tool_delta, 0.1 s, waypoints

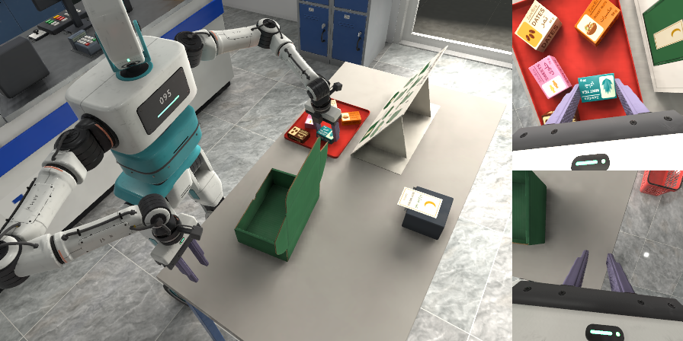R -263 896 437, 15 98 -8, -47 0 -88, 40. L 161 1012 1038, 17 97 17, 73 0 -68, 72. Base. Camera 1818, -9 75 65, 99 12 0

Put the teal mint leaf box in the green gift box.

R501499500500500499500 L510500455500500500487 B500500500
